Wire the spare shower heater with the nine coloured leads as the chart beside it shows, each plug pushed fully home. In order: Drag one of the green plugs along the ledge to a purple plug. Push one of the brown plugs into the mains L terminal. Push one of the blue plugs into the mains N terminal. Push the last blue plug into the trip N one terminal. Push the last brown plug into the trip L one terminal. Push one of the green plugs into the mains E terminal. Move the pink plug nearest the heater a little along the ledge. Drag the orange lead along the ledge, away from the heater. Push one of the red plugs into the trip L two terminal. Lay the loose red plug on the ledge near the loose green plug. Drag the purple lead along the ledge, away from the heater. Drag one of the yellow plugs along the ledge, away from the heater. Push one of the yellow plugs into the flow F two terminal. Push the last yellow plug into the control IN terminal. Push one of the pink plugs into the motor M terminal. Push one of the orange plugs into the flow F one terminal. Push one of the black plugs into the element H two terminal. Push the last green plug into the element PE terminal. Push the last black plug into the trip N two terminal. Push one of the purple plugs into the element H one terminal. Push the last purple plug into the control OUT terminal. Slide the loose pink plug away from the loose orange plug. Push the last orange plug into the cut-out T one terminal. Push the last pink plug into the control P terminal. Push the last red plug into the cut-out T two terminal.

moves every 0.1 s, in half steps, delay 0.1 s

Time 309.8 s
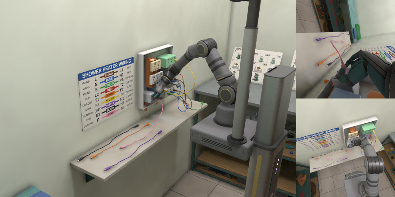C522 R512666671455587522456500410005t520527590i515552591m506538553e579579632

R512472495t497499500m500499505
Rt496499500m500498506
Rm500499506
Rt497499500m500500505
hold
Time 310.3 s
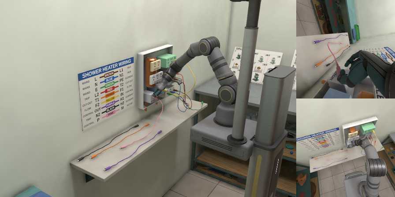C522 R514662670455587522456500410006t516526590i515553591m506536559e580577630

hold
R500488491499510497500
R498478481500520496500m500500501
R495474470501532494500
R488480465499540493500
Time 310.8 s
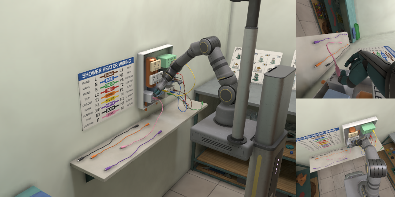C522 R514660668458587524451500413007t515525590i515553591m506536562e582574626

R480492463499546493500
R474502467497550492500
R471510472497552492500
R470516476497554492500
R470520480499554493500
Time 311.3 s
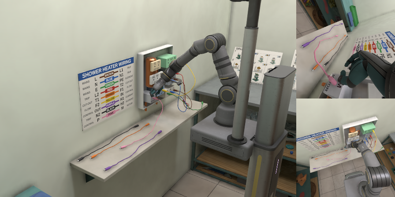C522 R510659662472590535426503433007t515525590i515553591m506536562e585571619

R472526484499554493500
R473532487500554496500
R475536492500554496500
R476542495500554496500
R479546496502552496500
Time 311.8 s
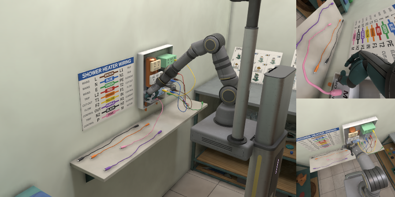C522 R505665659490591541407506464007t515525590i515553591m506536562e581571616

R483552498502552496500
R486556497504552497500
R490560497504554497500
R493564496504554496500
R496568496506554496500
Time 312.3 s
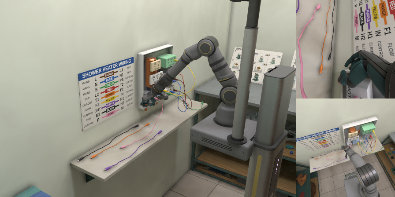C522 R503676659508590543400509499007t515525590i515553591m506536562e573576616

R498570495509552496500
R499568497511552496500
R498564499513552497500e442550500
R496554507516550499500
R494544513519548503500
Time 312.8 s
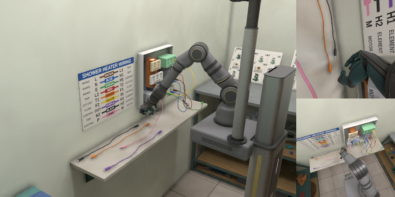C522 R503689658525587542407510535007t515525590i515553591m506536562e562585616

R492530521521544504500
R492522525521538504500
R493522528519530503500
R497524528514524503500
R500520522511514501500
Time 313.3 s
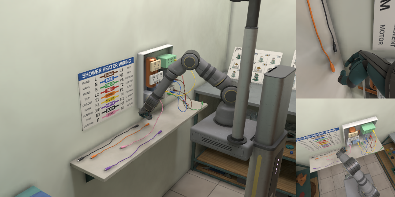C522 R501695662536582544420502560007t515525590i515553591m506536562e554594615

hold
hold
hold
hold
R499518497499498502500t499497500i499503500
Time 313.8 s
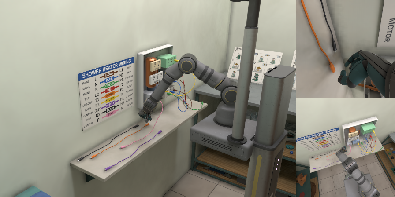C522 R501697664538581546423500563007t515525590i515553591m506536562e552596615

R499536497499494502500i499504500
R499548497
R500548500500494500500
R503540504
R506532505
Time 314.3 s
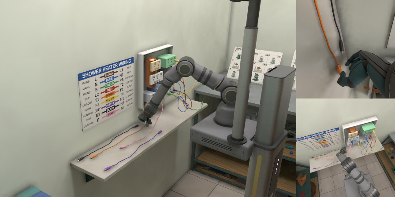C522 R501705664536581547421500561012t514522590i514557592m506536562e549601614

R504524504
R503516504
hold
hold
hold
Rt501502501i500498501
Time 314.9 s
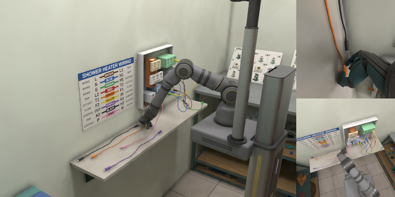C522 R502708665535581547421500561012t514522590i514557591m506536562e548603614

Rt501504501i500496501
R502504501
Rt501504500i501495500
Ri501495500
Ri501495500
Rt500497500i500495500
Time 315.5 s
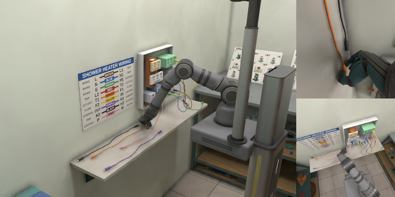C522 R501708665535581547421499561005t514527590i515552591m506536562e548603614

Ri500495500
hold
Ri500495500
hold
Ri500496500
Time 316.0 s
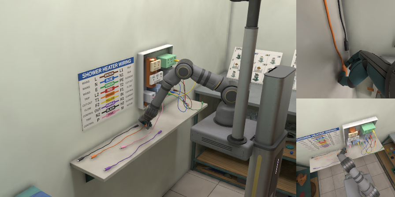C522 R501708665535581547421499561005t514524590i515547591m506536562e548603614

Ri500500501
Rt501505498i501496498m500500499
Rt501510496i501493496m500500497
Rt501513495i502489494
Ri502490494m500500497
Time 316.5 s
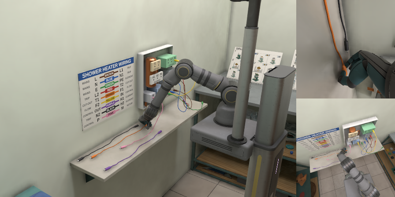C522 R501708665535581547421499561003t514526590i516546591m506536561e548603614

Rt501512495i502488494m500500497
hold
Rm500500497
hold
hold
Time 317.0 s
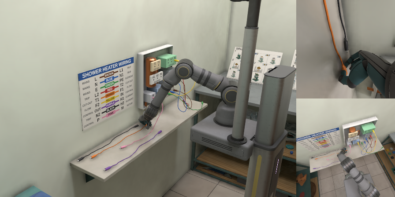C522 R501708665535581547421499561002t514526590i517546591m506536556e548603614

Rt502511495m500500498
R501504498
R502492496
R503476495499498497500m500501498
R505450489501492494500i501488492
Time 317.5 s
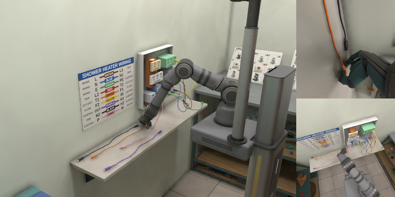C522 R502707664536581547420500561002t514526590i517546592m506537554e549602614

R508424484504486488500t502508496i501491494
R512402477507478481500t502505498i500494496m500501499
R514386471509472478500
R518376473511464474500t501506497i502493495
R522376478511460474500t501508497i502492495
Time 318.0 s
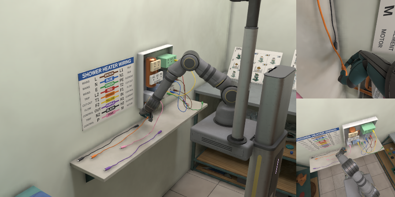C522 R503688660536575556413507548004t515526591i516546592m506538552e557588611

R529382487511456474500t501509496i502491494
R533390496511456474500t501510495i501490493
R539402506508454475500t501511495i501489493
R543414512505454476500t501512494i503488492
R547426521504454479500
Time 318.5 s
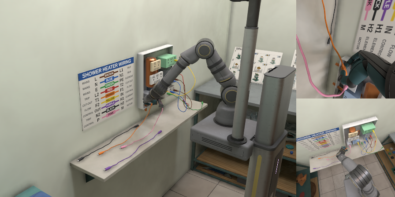C522 R510667660529565570404520520004t515526591i516546592m506538552e575573609

R548438529502452483500
R550450538498450486500t500511495i502489493
R547462546496450489500t500507497i502492496
R542474550492450494500t500505498i501494497
R538486554487450498500t500506497i500494496
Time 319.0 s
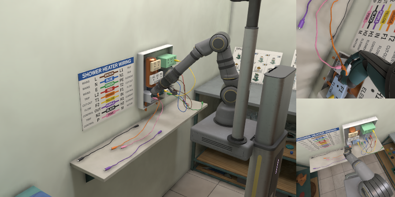C522 R518657667510564577405529488003t515526591i518545592m506538552e591567609

R534494553484450501500t501507497i499493495
R531500549480452504500t501506498i501494496
R530506544477454506500t501507497i502492495
R528510538474454507500t500506497i501493496
R530512530472454506500t500505498i499494497
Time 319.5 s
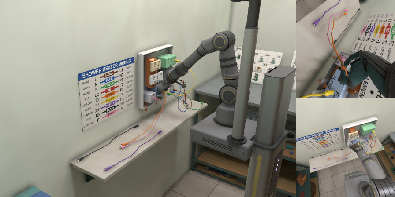C522 R523657676484573567414523455003t514526590i519545592m506538552e593567613

R528512525470456505500t501506498i498493496
R527512518470456505500t502505498i501494496
R525514512470458505500t501505498
R521514511471460504500
R515514510474464503500
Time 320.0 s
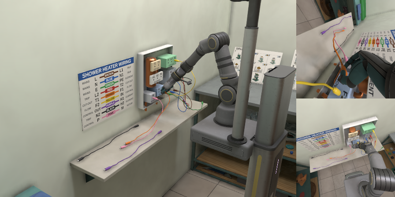C522 R527660678465583544431509428003t515526591i516545592m506538552e588571622

R506516510477472502500
R499514511482478500500
R496510509
hold
hold
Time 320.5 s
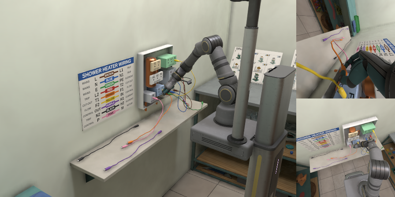C522 R528663680460587529442500419004t515526591i516545592m506538552e583575630

hold
hold
hold
R499500502
R494498504
R488498505
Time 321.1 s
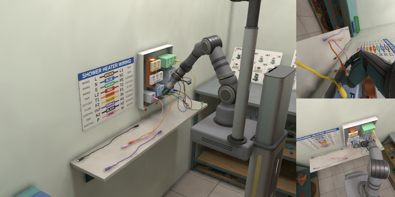C522 R527663680460587529442500418004t515526591i516545592m506538552e583576630

R483496507
R483494507
R485494508
R487496509
R487500509
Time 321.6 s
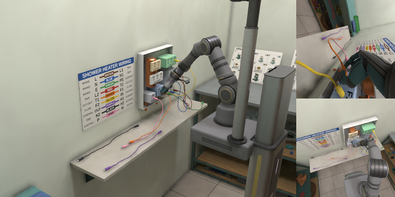C522 R525662681460587529442500418004t515526591i516546592m506538552e582577631

R488500510
R489500508
R489498508
hold
Rt500507497i501492495
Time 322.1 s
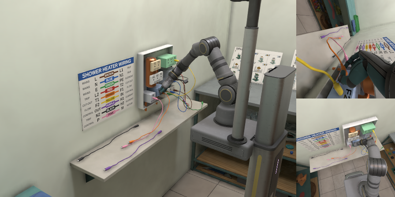C522 R523662682460587529442500418004t515526591i516546592m506538552e581578632

R496500504t499508496i501491494
Rt499510496i502490494
Rt500511495i502489493
Rt500512494
Ri501488492
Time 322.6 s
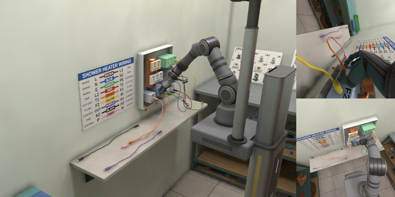C522 R522662682460587529442500419003t516526591i516545592m506538552e581578632

hold
hold
R497500505499492502500t500517491i503484488m500500501
R495500506500484500500t500518490i503483487
R491502509500478500500t500520489i503482486
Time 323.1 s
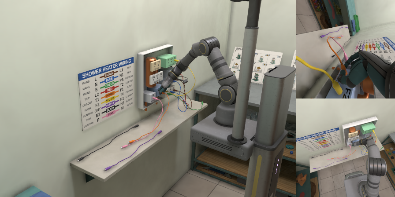C522 R522662682459587528443500418003t516526590i516545592m506538552e580578633

R490500511500478500500i504482486
R488502510500482500500
R486500511500486500500
R487500509500490500500
R488500510
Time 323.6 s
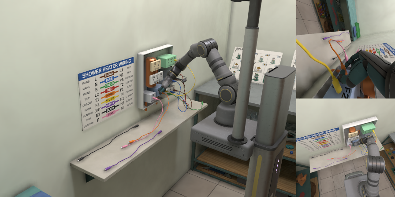C522 R522662683456587523454500411003t517526591i516545591m506538553e578581635

hold
hold
hold
R488500510
R486498511
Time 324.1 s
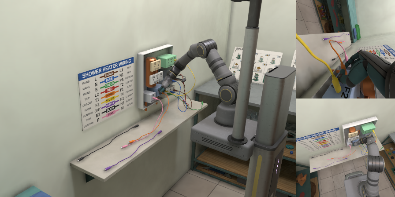C522 R521662683456587522456500410003t518527591i516545591m506538553e578582636

R485498513
R487500509
R488500510
Rt497518490
Rt499519489i504482487
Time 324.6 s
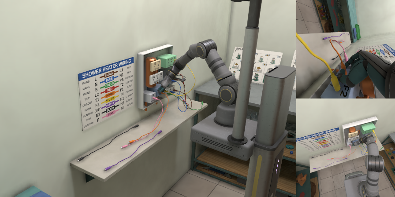C522 R521662683456587522456500410003t518527590i516545591m506538553e578582636

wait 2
R496500504t499510495i502490494
R500500500t499500500i500499500
Rt500499500i500501500
R503500499t499498500i500502500
R504494497t500498500i500502500
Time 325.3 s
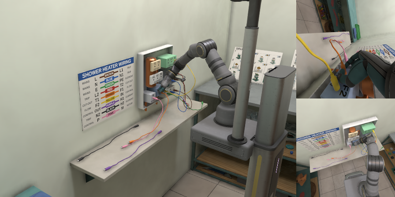C522 R521662684455587522456500410004t519526590i516547592m506538553e578582636

R508484497t499497500i499503500
R512472495t499495500i499504500
R513466495t499497500i500504500m500500501
R512472495t498501500i500504500m500499504
Rt498504500m500500505
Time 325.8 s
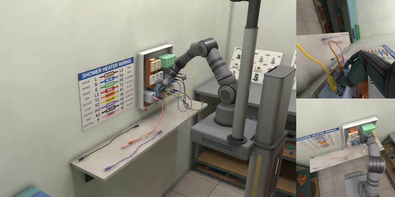C522 R522658683455587522456500410011t518521590i515551592m506538554e580579634

Rt498504500m500500505
Rt498502500m500500505
hold
Rm499499503
R500498500498502499500t500502500i500497500
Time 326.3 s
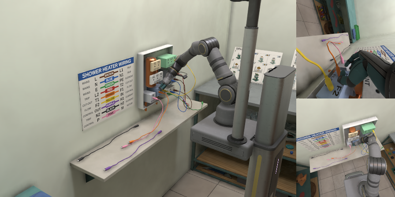C522 R523657682455587522456500410008t515525590i515553592m506537561e580579633

R500490491496508500500t500504500i500495500
R500480482492518503500t500504500i500495500m500500501
R496478471488530505500i501495500
R493480465486538506500t500502500i501495500
R487486462483544507500t500502500i501495500
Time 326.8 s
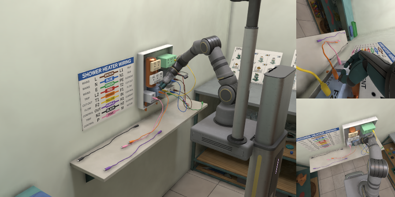C522 R522654679457587523444495417000t515529590i516547592m505537562e583575629

R486490462480546508500t499503500i500495499
R484496461480548508500t500504500
R484500461480548508500t500504500
R482502460479548507500t500504500i500499500
R483506462479548507500t500505500
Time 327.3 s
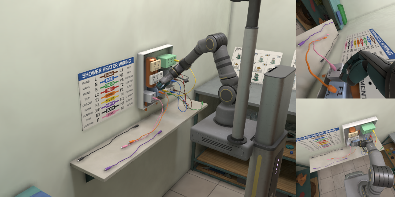C522 R519653671460588525422482440000t515533591i516543592m505537563e588570622

R482510464477548506500t500501499i500498499
R482514464477548506500t501502498i501496498m500500498
R481516466477548506500m500500497
R482518469477548506500
R481522471475546505500m500500497
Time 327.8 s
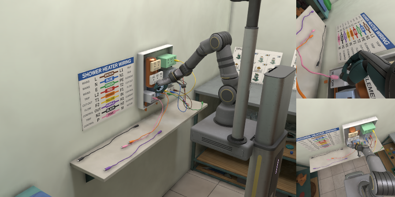C522 R515655664464590524409471472000t515533590i516542592m505537560e591568617

R483524471475546505500t500503499
R484526474475546505500m500500498
R485528477475546505500
R486530479474546507500t500502499i500498499
R485532481474546507500
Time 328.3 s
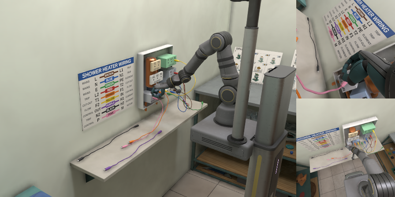C522 R512661659467593519407465507000t514533591i516542592m505537558e590568615

R487534485472546506500
R487534485472546506500i500499499
R488534488474546507500
R489534490474546507500
R491534491475546510500
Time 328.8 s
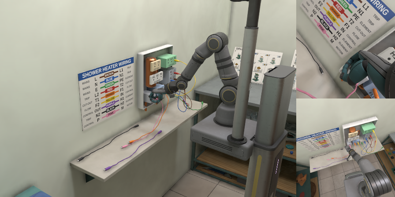C522 R510667655467594512416465542000t514533591i516543592m505537558e585569614

R490534493475546510500
R490536493475546510500
R490536493477546511500
R492536494478546513500e455520482
R492536494478548513500
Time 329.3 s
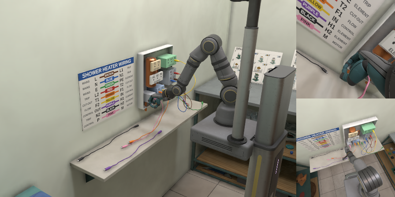C522 R507674653463593507436470570000t514533591i516543592m505537557e578572612

R491534496480548513500
R489534495480548513500
R489534495482548513500
R490534493484548514500
R488532492484550514500t501501499
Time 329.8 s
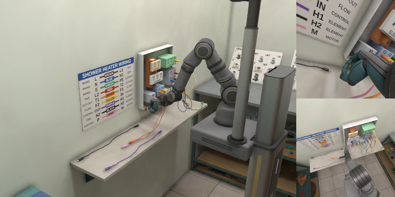C522 R505681652457590507465476590000t514533591i516543592m505537557e569577609

R488532492485550513500
R488532492487550513500
R488532492487550513500
R488532492488550514500t500502499
R486530493488550514500
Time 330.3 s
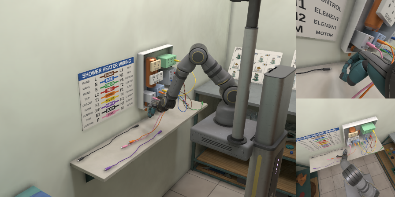C522 R502687650452587514499483599000t515533590i516542591m505537557e561583605

R486530493491552513500
R484530492491552513500
R484528492491552513500
R483528494491550513500
R482528496492550512500
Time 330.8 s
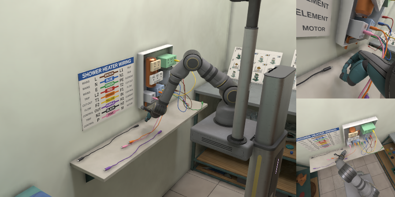C522 R499693649451583526534491594000t515533590i516542591m505537557e555591604

R481528497492550512500
R479528498493546510500
R478526500493542510500
R476526504496534509500
R476526508496528507500
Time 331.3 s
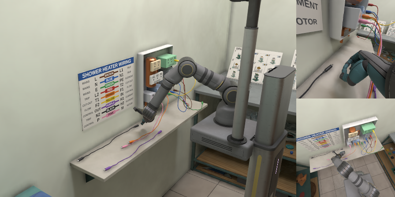C522 R495698649455581537561498579000t515533590i516542591m505537557e549600606

R483520507
hold
hold
hold
hold
hold
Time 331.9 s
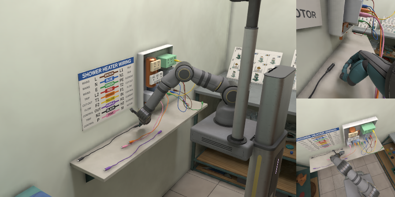C522 R493701650456581539567500574000t515533590i516542591m505537557e547604607

hold
R501498503
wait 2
R491502513
R481506524
R471512537
R463516547
R461516547
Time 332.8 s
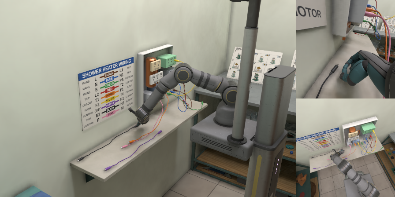C522 R489702655457581539567500574000t515533590i516542591m505537557e546608609

R462516546
R468516538
R475516532
R485518522
R492520512
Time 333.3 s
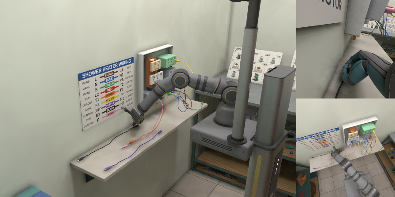C522 R483706662457581539567500574000t515533590i516542591m505537557e544616613

R503518499
R510516489
R516508481
R521506475t500503498i501497498
R525506472t500505497i501495497m500500499
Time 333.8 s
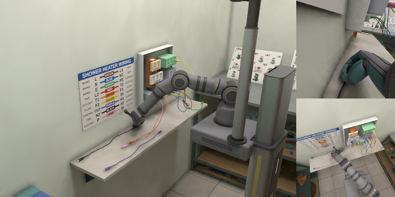C522 R484708660456581540567500574000t516533590i516542591m505537557e543617612

R527502473t500510495i502491494
R519492480t501512493i502489492m500500498
R513482487m500500498
R509470491m500500498
R512462490t501509496i501492496m500500498
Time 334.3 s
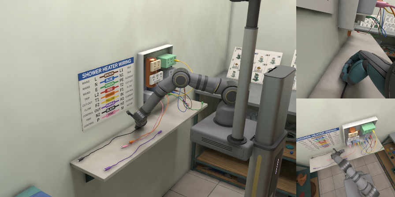C522 R487707656456581539567500574000t515534590i516542591m505537555e544612610

R517462484t501510495i502491495m500501498
R519466480t502511494i502490494e511462483
R515478483t502513492i502489492
hold
hold
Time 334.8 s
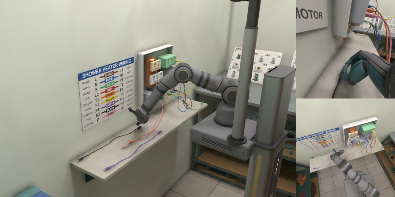C522 R490701653456581539567500574000t515534590i516541591m505538553e546606608

Rt502511494i502491494m500500499
R502498501t501505497i501496497m500500498
Rt500501499i500500499
R501496503m500500501
R499484502497494496500t500497499i500504500m500499503
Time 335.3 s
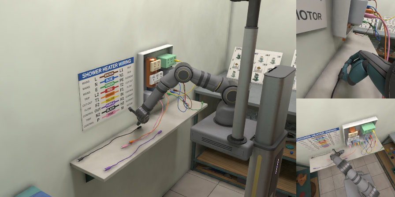C522 R490701653456581539567500574000t515534590i516543591m505538551e546606608

R497470501494488490500t500491501i499510501m500498506
R497466501490478484500t499488501i498514500m500499508
R496470500488470479500t499489501i498512500m500501506
R495480502487466473500t500494500m500500505
R496486500487462471500m500500503
